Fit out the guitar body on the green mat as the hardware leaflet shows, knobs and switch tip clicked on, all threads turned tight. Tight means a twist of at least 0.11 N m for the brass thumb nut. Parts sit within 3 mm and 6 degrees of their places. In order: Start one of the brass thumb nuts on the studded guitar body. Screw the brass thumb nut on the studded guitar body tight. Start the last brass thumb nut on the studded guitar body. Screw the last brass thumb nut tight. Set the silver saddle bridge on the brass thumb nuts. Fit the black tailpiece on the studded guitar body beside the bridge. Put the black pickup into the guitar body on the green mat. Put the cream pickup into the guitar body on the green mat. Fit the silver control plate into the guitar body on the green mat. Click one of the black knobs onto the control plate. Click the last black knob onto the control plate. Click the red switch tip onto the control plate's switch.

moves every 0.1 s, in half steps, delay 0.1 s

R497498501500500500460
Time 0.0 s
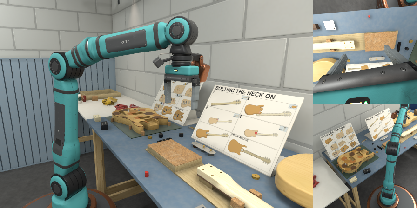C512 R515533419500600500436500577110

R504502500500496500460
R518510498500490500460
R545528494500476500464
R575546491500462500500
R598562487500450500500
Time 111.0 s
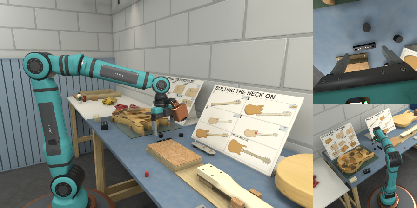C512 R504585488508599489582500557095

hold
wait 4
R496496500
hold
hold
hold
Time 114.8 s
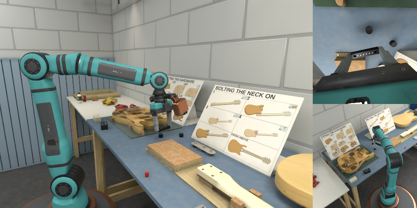C512 R502578492510599490568500573080

R444464609502416501500
R443468613502414501500
R440472614502416501500
R442474615502416501500
R440476614502416501500
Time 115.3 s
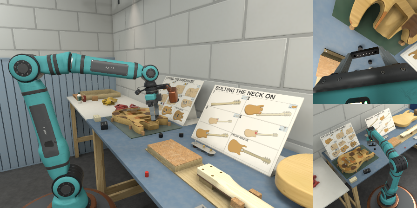C512 R492571514514599497516501599080

R441480612502414501500
R441482612502414501500
R441486612504414501500
R441488612504414501500
R442490610502414501500
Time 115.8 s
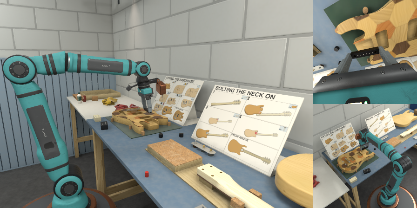C512 R480567538513599505456501590080

R442492610502416501500
R440496610502416501500
R441498608501416503500
R441502608501414503500
R443502607501414503500
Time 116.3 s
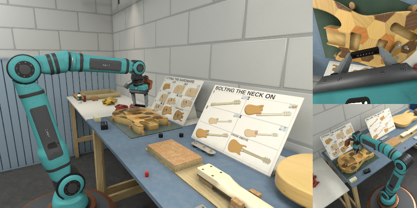C512 R468566561507599511412501548080

R441506606502414501500
R441508606502414501500
R442510604502416501500
R444514598501420503500
R451518586501430503500
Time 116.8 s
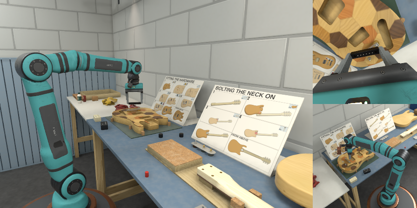C512 R457567583499599513401501488080

R459522572501440503500
R472524549502458501500
R482524529500476500500
R491518512500490500500
hold
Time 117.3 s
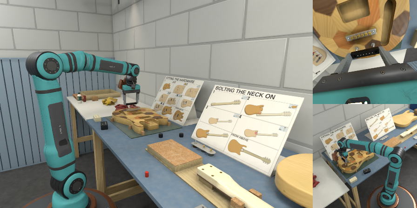C512 R450572597493599512413500450080

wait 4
R501498498
hold
hold
hold
R499496497
hold
hold
R501500498
R501504498
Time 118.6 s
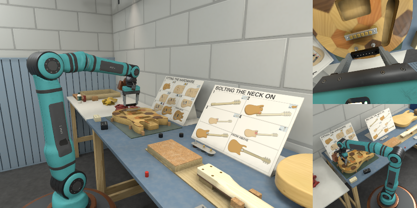C512 R449573598493599512414500449080

R499510497
R499512497
R499512497
R499512497
R499512497
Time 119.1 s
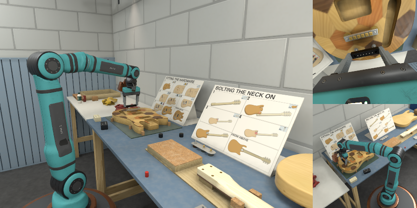C512 R449575598493599512414500449080

R499512497
R498512499
R498512499
R500512500
R501510498
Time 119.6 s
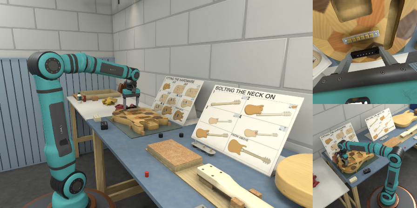C512 R449578598493599512414500449080

R499506497
R499502497
hold
hold
R499500497500500500510
hold
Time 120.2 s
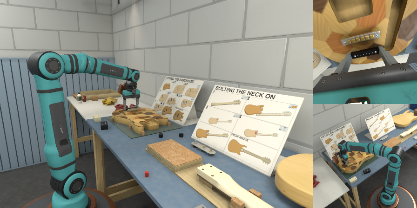C512 R449580598493599512414500449080

hold
hold
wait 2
R498482499
R498466499
R498448499
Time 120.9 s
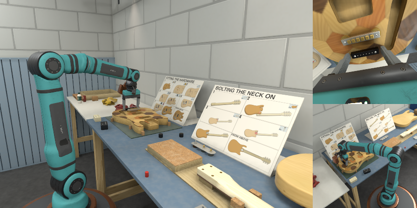C512 R449579598493599512414500449090

R499442497
R498452495502500501500
R495466490504500501500
R483482467509502506500
R469488443516506508500
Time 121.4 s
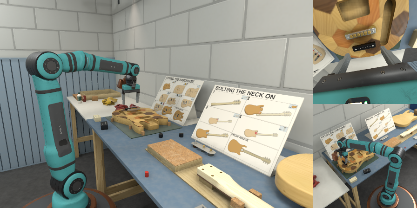C512 R449570597492599513414500449090

R454492415523510513500
R446492397528512515500
R440494389532512517500
R439496388532512517468
R439500388533514515500
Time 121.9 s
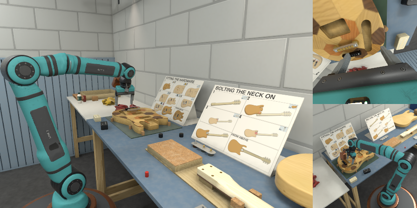C512 R439569579485594531411500455090

R439502388533514515500
R440506391533512515500
R443508394531512514500
R449512405528510511500
R454514413526510510500
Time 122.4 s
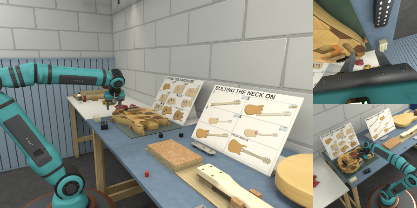C512 R427570556479581554407500464058

R460518422522508509500
R464530428520508508500
R467542436519508507500
R477548454
R487542473
